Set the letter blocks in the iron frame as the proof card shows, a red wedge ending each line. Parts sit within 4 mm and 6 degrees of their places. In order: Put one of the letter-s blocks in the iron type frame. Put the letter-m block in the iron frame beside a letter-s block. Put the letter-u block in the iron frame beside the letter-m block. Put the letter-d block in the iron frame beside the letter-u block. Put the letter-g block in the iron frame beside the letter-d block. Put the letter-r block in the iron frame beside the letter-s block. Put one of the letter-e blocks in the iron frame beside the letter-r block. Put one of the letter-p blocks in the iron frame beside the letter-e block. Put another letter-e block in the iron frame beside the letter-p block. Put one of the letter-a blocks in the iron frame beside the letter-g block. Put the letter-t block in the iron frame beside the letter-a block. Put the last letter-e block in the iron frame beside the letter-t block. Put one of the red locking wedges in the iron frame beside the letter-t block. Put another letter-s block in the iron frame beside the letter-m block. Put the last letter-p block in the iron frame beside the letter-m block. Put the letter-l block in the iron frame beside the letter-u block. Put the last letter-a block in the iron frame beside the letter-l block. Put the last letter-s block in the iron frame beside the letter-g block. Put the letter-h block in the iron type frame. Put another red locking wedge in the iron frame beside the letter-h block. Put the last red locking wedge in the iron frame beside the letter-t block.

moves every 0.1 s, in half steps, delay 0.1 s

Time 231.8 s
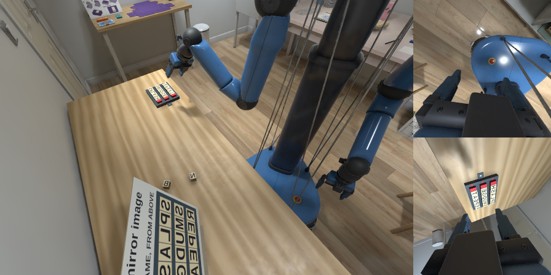C551 R459625454448580529424472442060e542630408 L639721344500600500415500553094e673615398

R503500500501500504500
hold
hold
hold
hold
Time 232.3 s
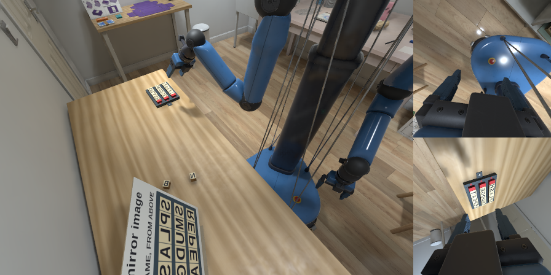C551 R459625454446579530424471441060e544630408 L639721344500600500415500553094e673615398

hold
hold
hold
hold
hold
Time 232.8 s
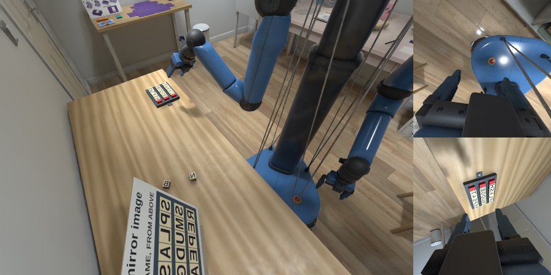C551 R459625454446579530424471441060e544630408 L639721344500600500415500553094e673615398

done
